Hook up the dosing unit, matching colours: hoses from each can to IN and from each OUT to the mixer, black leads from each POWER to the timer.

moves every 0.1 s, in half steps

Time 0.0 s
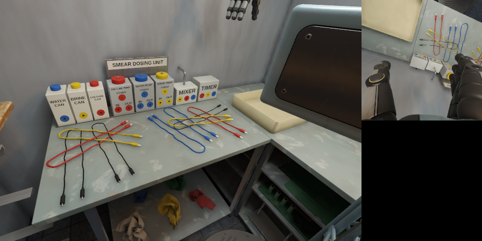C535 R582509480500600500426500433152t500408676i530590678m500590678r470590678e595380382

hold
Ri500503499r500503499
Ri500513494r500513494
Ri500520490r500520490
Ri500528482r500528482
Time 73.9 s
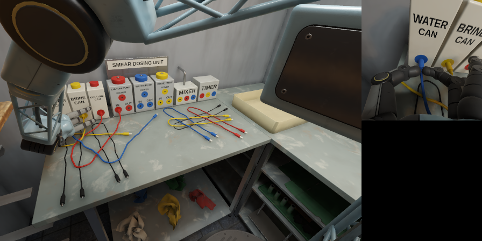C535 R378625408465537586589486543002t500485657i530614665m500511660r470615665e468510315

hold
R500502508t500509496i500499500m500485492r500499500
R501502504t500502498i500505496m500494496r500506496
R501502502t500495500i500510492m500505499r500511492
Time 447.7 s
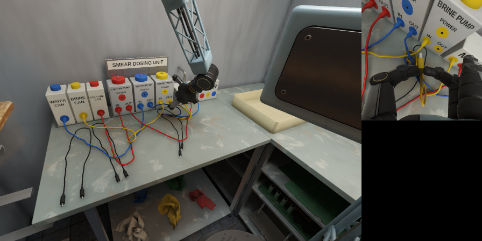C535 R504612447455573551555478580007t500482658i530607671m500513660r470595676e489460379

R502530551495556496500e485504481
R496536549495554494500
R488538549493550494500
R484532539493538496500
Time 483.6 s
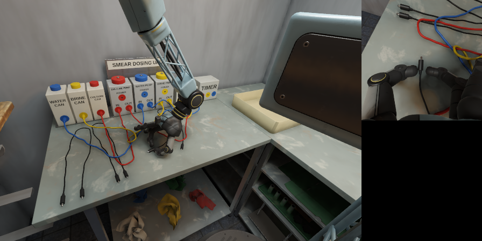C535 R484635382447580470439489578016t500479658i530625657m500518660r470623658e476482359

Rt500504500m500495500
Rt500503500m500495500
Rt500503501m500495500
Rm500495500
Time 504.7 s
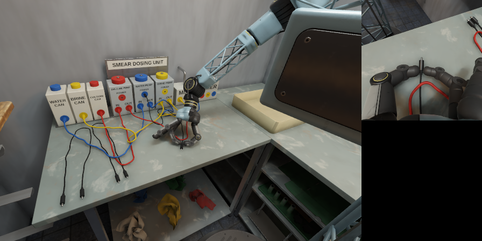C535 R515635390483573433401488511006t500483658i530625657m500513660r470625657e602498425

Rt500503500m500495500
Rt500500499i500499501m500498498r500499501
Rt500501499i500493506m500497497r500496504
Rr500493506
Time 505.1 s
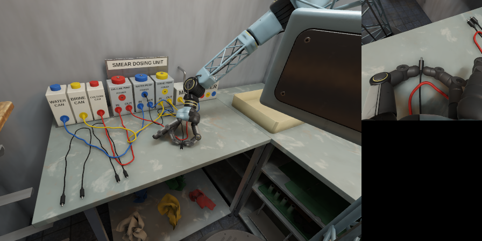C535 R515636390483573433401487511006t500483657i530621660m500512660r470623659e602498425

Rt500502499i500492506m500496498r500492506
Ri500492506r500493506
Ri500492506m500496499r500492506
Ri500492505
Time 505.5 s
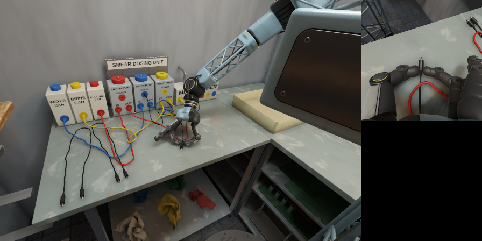C535 R515635390483573433402487511006t500483657i530613666m500512660r470620662e603498425

Ri500494504r500494504
R502498494501498498500t500507498i500498501m500490495r500498502
R503486490499492498500t500507497i500502499m500489494r500500501
R506478481499482498500i500503498r500502499
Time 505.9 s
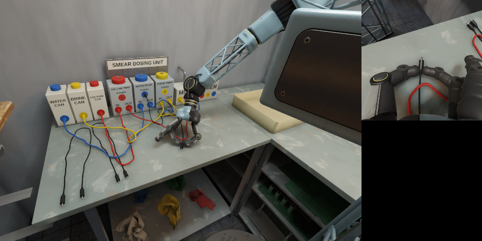C535 R515634388484573433401486508005t500483658i530609669m500512660r470615665e603497425

R505474470500468500500t500508496i500503498m500487493
R509476463499456502500t500509495i500500499r500500499
R513482462499446504500i500497502m500486492r500498501
R519488470499442504500t500510494i500495503m500485491r500498501
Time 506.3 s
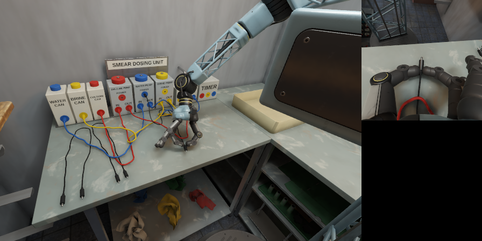C535 R518629381506573431405483474005t500483658i530609668m500512660r470611668e593492426

R523492478498442501500i500495503m500484490e433494501
R528494483498442501500t500511494i500497502m500483490e434496499
R532496491498440501500r500506496e436492498
R536494498498440501500t500512493i500501500m500482489
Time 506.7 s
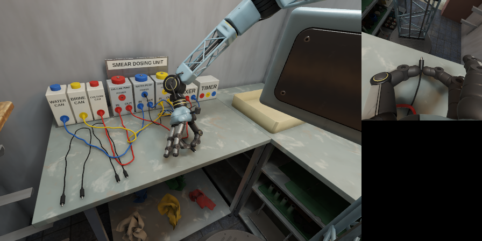C535 R526628378533572439425481436005t500484658i530606671m500512661r470610669e579490426

R538494505498440501500i500502499
R542494512498440499500m500481488r500504497
R548494520498442499500t500513492m500480487
R555494525498442501500m500479487
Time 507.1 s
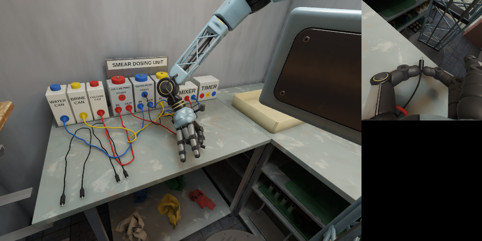C535 R536627382555571457460478411005t500484658i530607670m500512660r470614666e568486426

R561494526498440501500
R564492531498440499500t500514491m500478486e474474497
R563492535496440499500e480472496
R565492542494442498500t500515490i500499500m500477484r500500499
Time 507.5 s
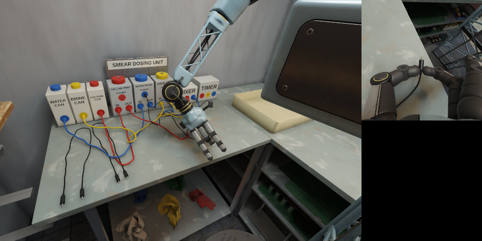C535 R550625390568571483502475403005t500484658i530607670m500512661r470614666e563480425

R562492552494442498500
R557492561494444498500t500516489i500498501m500476483
R550490571494444498500
R546490578495446496500t500517489m500474482r500504497e497470497
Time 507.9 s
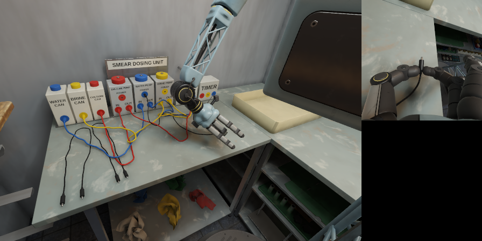C535 R562623404571570509541470414005t500484658i530605671m500512661r470609670e560472424

R542490583493448494500
R537488588493450494500t500518488i500498501m500473481r500504497
R529486592493450494500
R525488591494450492500t500518487i500498501m500472479
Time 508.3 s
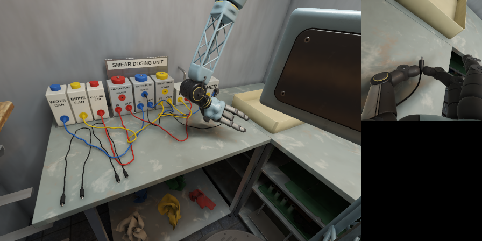C535 R569621424566568531568463437005t500484658i530604671m500512661r470609670e560466424

R521486592494450492500
R515486592495450490500t500519486i500498501m500471478r500503498e499476498
R510486595495452490500
R508488594496454491500t500520486i500498501m500470477
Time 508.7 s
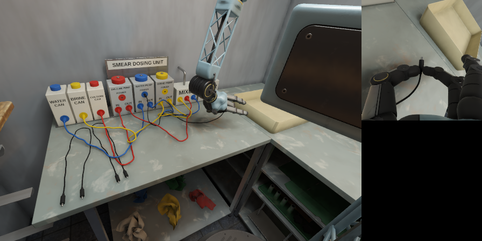C535 R572618445556566550583455467005t500484658i530602672m500512661r470610669e559460423

R505490595498456491500
R503492595500456492500t500521485i500498501m500469476r500500499
R503494597500458494500
R503498597501458496500t500521484i500498501m500468475
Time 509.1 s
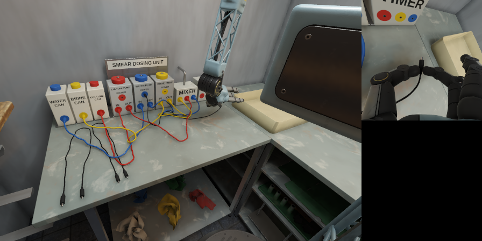C535 R572616466542563565586449494005t500484659i530601673m500512661r470607671e559458423

R505502597501460498500t500522484i500498501m500467474r500502498
R507506596500460500500
R508510594500460500500t500523483i500498501m500466473r500504497
R513518589500460500500
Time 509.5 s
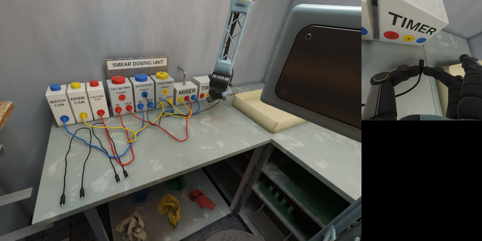C535 R572618487522563575583448520005t500484659i530599674m500512661r470604673e565458424

R520528583499462502500t500523482i500498501m500465472
R520530568499468502500
R517526549500478500500t500524481i500497501m500464470r500505497
R508516529500488500500
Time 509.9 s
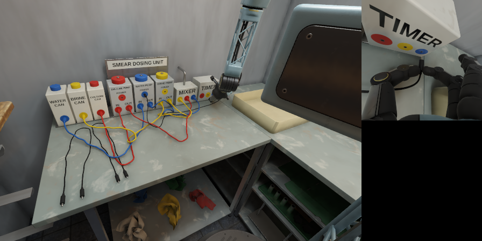C535 R575623500507563577577448536004t500484659i530596675m500512661r470605672e575465426

R504508516499494502500
R502502507499498502500t500524482i500498501m500465472r500502499
Rt500521485i500495503m500469477r500498501
Rt500518487i500493503m500474481r500495503
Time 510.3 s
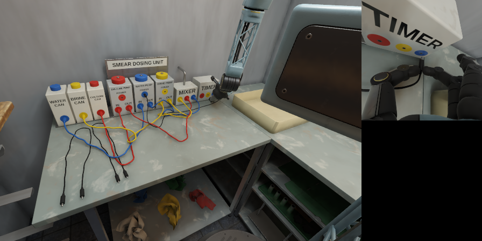C535 R575624502505564577577448538004t500484659i530593677m500511661r470606671e577466427

Rt500515490i500493503m500478486
Rt500513491i500497501m500482488r500496502
Ri500517492r500513490
Ri500523488r500516489
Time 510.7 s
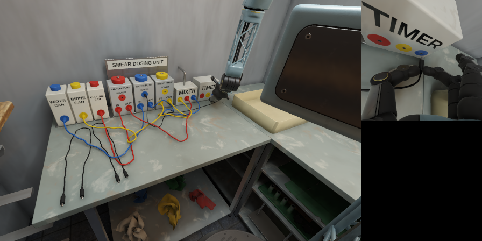C535 R575624502505564577577448538004t500484659i530597675m500511661r470608670e578466427

Ri500523487r500519486
Ri500521486r500514489
Ri500515489
Ri500512491
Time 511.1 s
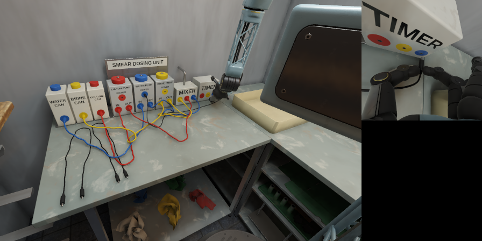C535 R575624502505564577577448538004t500484659i530621660m500511661r470624658e577466427

hold
hold
hold
hold
R501504502500494508500
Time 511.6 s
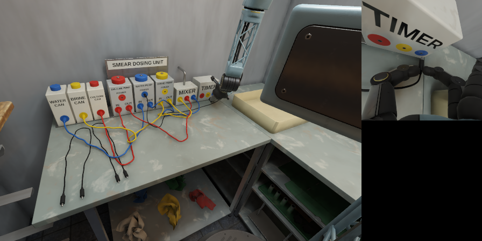C535 R575624502504564577577449538004t500484659i530626656m500511661r470625657e577466427

R500506506499490516500
R501504511500494513500
R498500514
R490500512
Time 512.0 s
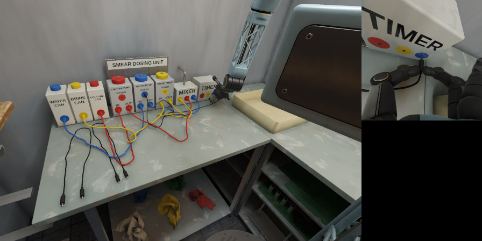C535 R574625504497564577579454541004t500484659i530626656m500511661r470625657e585468427

R495500509
R501500504
R499498502
hold
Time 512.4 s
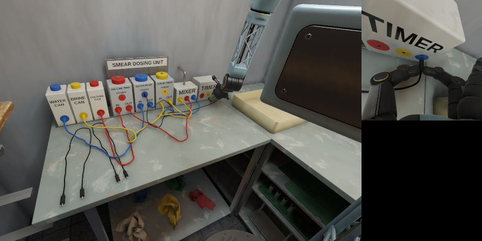C535 R574625505497564577579454541005t500484659i530626656m500512661r470625657e585468427

hold
hold
R498498506
R497496510
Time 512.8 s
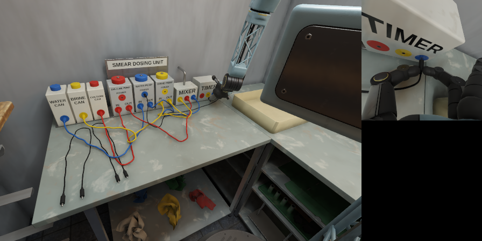C535 R574625505497564577579454541005t500484658i530626656m500512661r470625657e585468427

R497496510
R497498510
R495498511
hold
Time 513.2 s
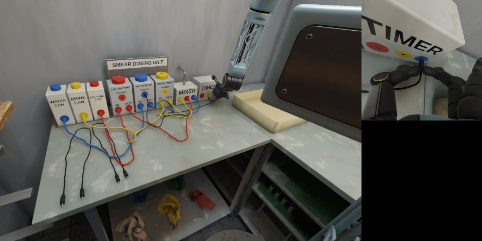C535 R574625506497564577579454541005t500484658i530626656m500512661r470625657e585468427

hold
hold
R498498508502498501500
hold
hold
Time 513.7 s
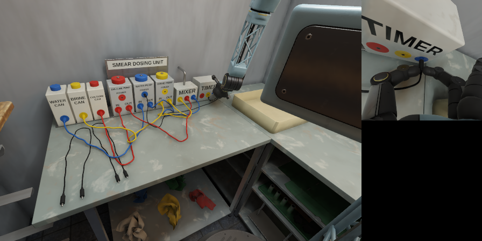C535 R574625506496564577579454542005t500484658i530626656m500512661r470625657e585468427

R499498504t500510494m500486491
R499498502t500503498m500495497r500501500
R502500501t500499500m500500501
R502500501502500499500m500501500
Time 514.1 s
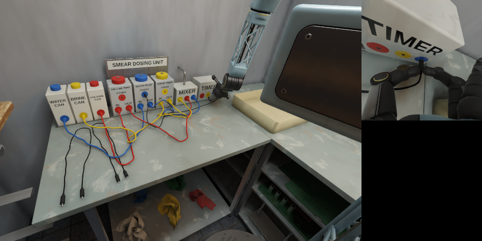C535 R574625506496564577579454542005t500484658i530626656m500512661r470625657e585468427

R507508492516498494500t500499500
R511514484529496488500t500499500m500502500
R511516484526496491500t500497500m500504500
R507510492514498496500m500505500
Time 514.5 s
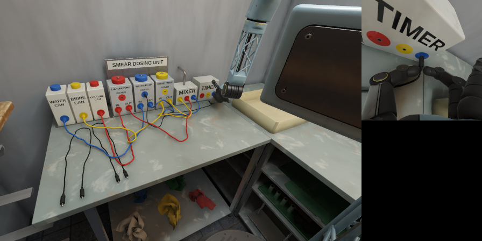C535 R575627504498552585575444536008t500482658i530626656m500514661r470625657e583476427

R503506497t500498499i500499501m500504499
R501504498502500499500m500502499
Rt500500499
hold
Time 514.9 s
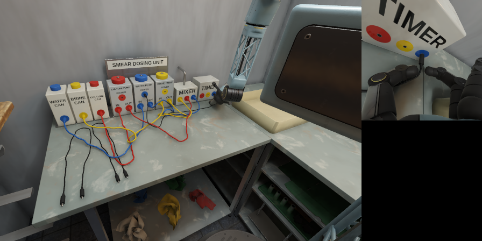C535 R576627504498550587574442535014t500480657i530625657m500517660r470625657e583478427

R500498500t500502500m500498500
Rt500505501m500495500
Rm500495500
Rt500504500m500495500
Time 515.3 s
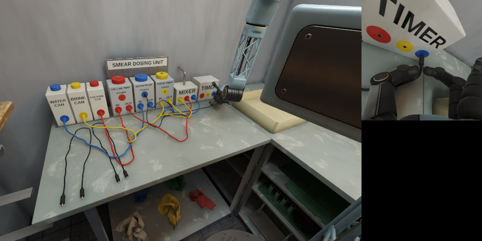C535 R576627504498550587574442535006t500484658i530625657m500513660r470625657e583478427

Rt500504500m500495500
Rt500504500m500495500
Rt500504500m500495500
Rt500501499m500494499
Rt500508494i500498502m500486491r500498502
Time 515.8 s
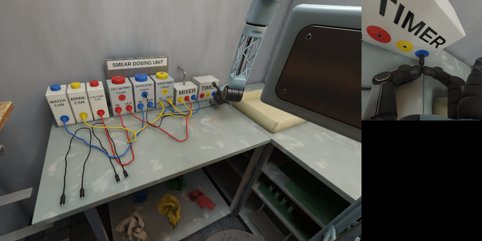C535 R576627503498550587574442535000t500486659i530625657m500510661r470625657e583478427

Rt500517489i500494505m500474481r500494505
Rt500522485i500491508m500468474r500492507
Rt500518489i500492507m500473480r500492507
Rt500513492i500492506m500479486r500492506
